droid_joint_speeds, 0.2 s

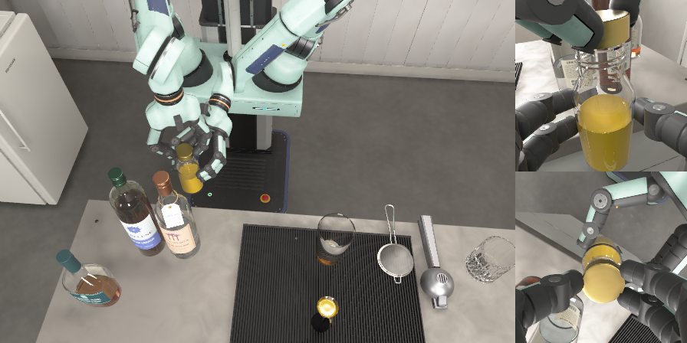R joints -45 37 -30 70 -33 102 -130, 597 -41 185, 0 0 -100, -48 88 0, 33, tips 0 -28 176, 15 27 177, -15 28 178. L joints -7 33 32 140 54 -77 68, 590 -34 92, 91 -28 -31, -29 -96 -1, 51, tips 0 41 176, 15 -32 178, -15 -33 178. Torso joints 511. Camera 1177 190 956, -56 -5 -82, -8 100 0

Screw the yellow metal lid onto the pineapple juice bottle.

[0.01, 0.00, 0.01, 0.04, 0.02, -0.06, 0.03, 0.88, 0.000, 0.000, 0.000, 0.000, 0.000, 0.000, 0.000, 0.000, 0.000, 0.00, 0.00, 0.00, 0.00, 0.00, 0.00, 0.00, 0.76, 0.000, 0.000, 0.000, 0.000, 0.000, 0.000, 0.000, 0.000, 0.000, 0.000]
